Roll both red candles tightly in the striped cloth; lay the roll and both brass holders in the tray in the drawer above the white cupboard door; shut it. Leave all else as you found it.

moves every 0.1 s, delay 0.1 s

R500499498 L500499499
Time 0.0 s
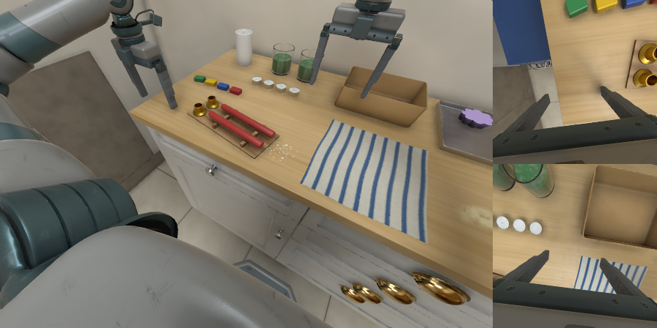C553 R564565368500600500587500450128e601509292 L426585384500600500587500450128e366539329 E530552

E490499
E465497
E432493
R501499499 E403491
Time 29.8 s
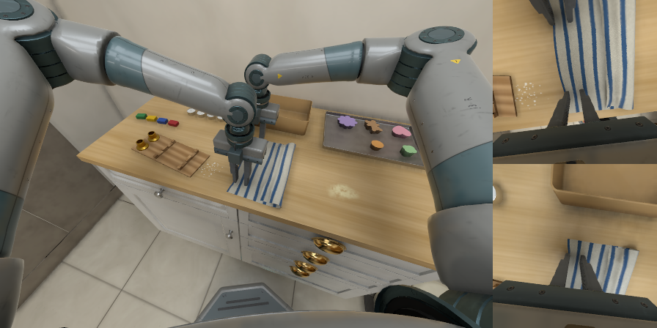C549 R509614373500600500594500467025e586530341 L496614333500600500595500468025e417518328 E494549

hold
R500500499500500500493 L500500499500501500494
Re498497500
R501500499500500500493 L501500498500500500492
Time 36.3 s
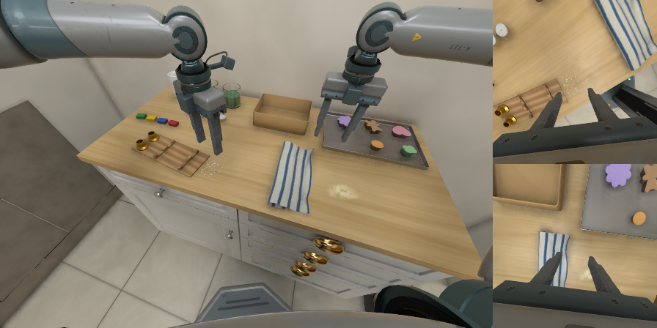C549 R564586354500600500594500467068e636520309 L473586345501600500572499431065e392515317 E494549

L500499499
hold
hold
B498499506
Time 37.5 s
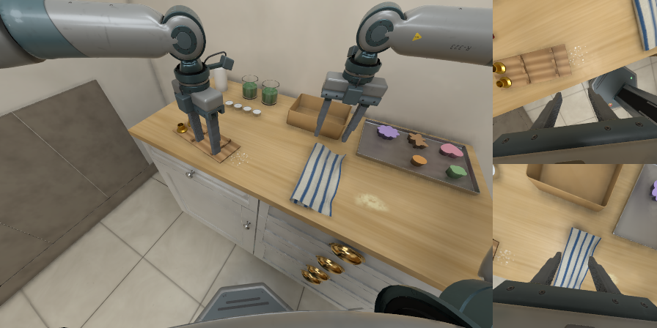C549 R564587354500600500594500467068e635520308 L473586345500600500572500430065e392514317 E494549

B477491580
B477491582
B477490582
B478491579
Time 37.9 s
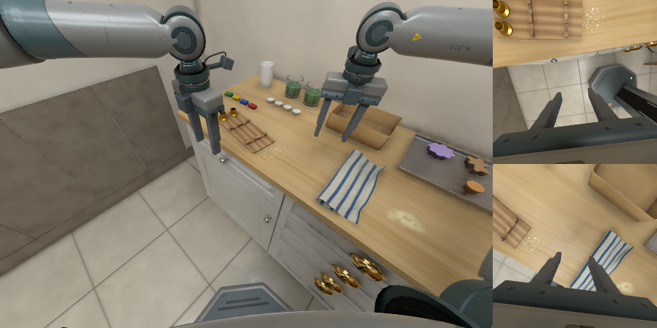C549 R564586354500600500594500467068e636520309 L473586345500600500572500430065e392514317 E494549

B479491576
B481492570
B482493564
B485495555
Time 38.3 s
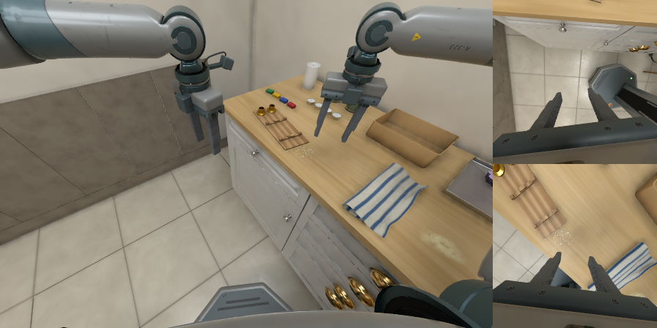C549 R564587355500600500594500467068e635520309 L473586345500600500572500430065e392514318 E494549

B487496546
B490496535
B493497525
B497499513
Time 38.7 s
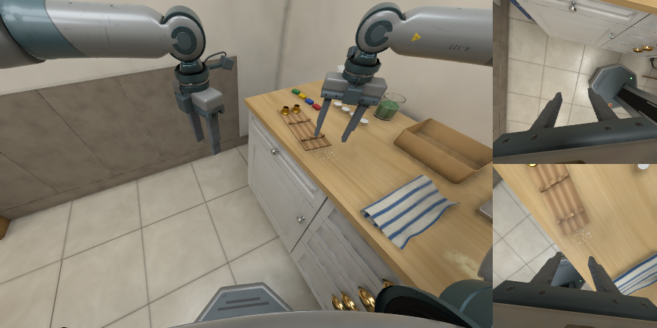C549 R564586355500600500594500467068e636520309 L473586345500600500572500430065e392514318 E494549

hold
hold
hold
hold
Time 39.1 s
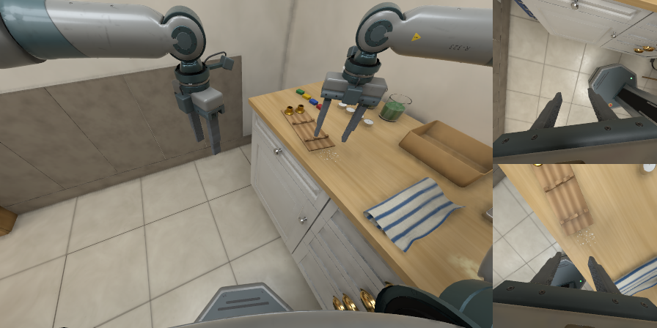C549 R564587354500600500594500467068e635520309 L473586345500600500572500430065e392514317 E494549

R502499496500501500500 L502501500501500499500
R516501485500508500500 L514512512504503494500
R533504473500515500500 L528525525507506489500
R546506463500521500500 L539534535510508486500
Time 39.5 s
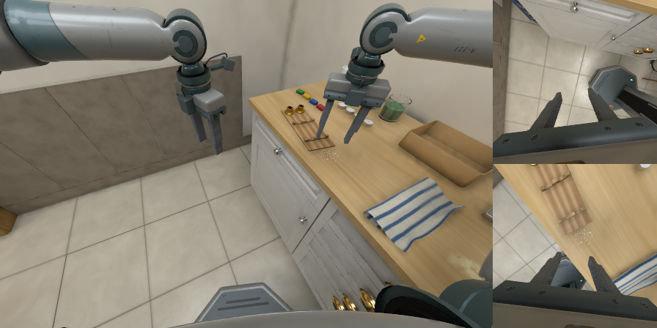C549 R569587351500600500592500460068e640522304 L477590349505600504570499428065e393518319 E494549

R550506460500522500500 L543535538512509484500
R550506459500523500500 L544535539512509484500e507540513
R549506460500523499500 L543535538512509483500e506541511
R548506460500523499500 L543535539512509483500
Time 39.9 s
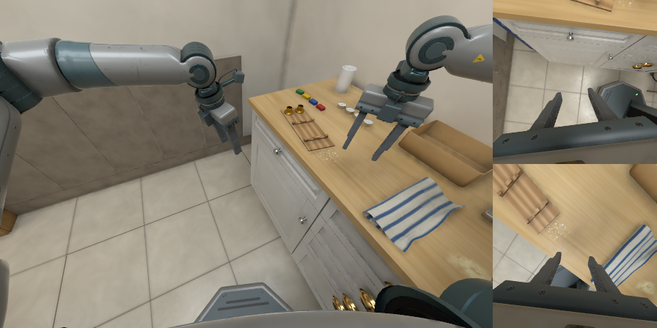C549 R586590337500600501577501437068e654530286 L492603362524596515561496421065e395531324 E494549

R549506460499523499500 L543535538512509483500
R550506460499522500500 L542535539513508483500
R549508460499522500500 L543534538513508483500
R544515463500520500500 L543534537513508483500
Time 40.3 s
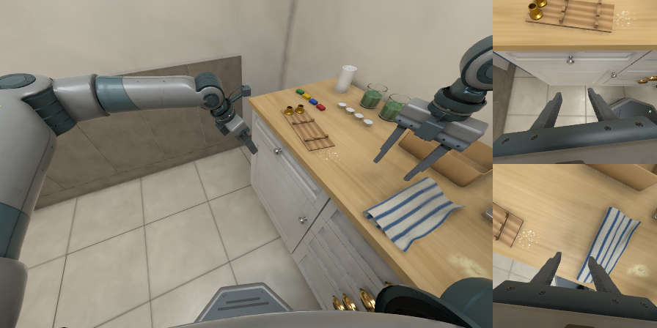C549 R603592324499600500557501418068e663542265 L507615376544587523552497414065e399548327 E494549

R536520469500517499500 L543534535512508483500e518552504
R524517479500511499500 L541536531511507485500
R513510488 L538535526509506487500
L527526517506504492500
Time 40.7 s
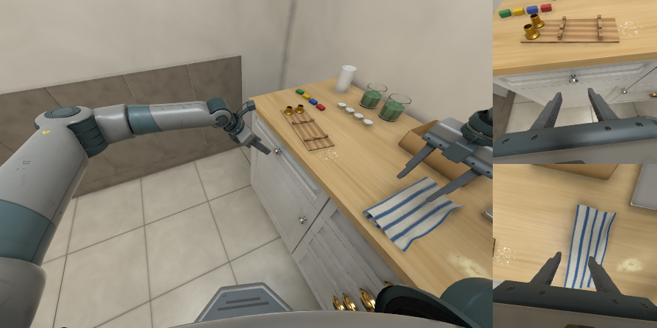C549 R613598315500600501544501410068e665551251 L522628387561574528543499410065e406565329 E494549

L515514509504502495500
R499499499
hold
L499498500
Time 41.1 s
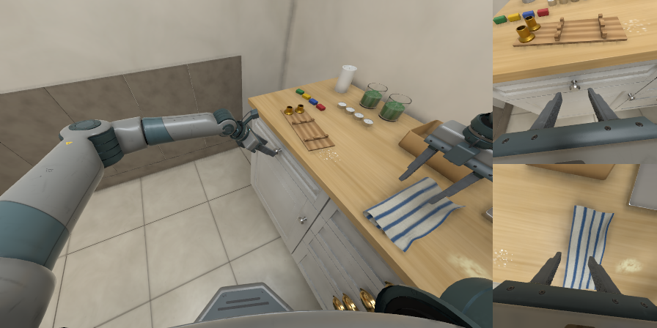C549 R614599315500600500544500410068e665551250 L526632389565571529541500409065e408570328 E494549

hold
hold
L508507501
L517515504
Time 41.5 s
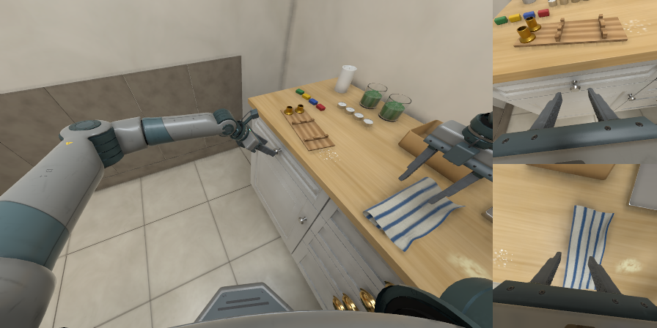C549 R614599315500600500544500410068e665551250 L526632390565570529541500409065e409570329 E494549

L523521505
L523521506
L519519506
L514514505
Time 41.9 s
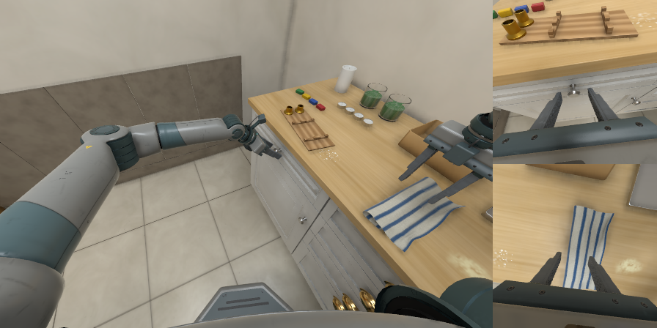C549 R614599315500600500544500410068e665551250 L534639392565571529541500409065e418576330 E494549

L508509503
hold
hold
L499498499500500500460
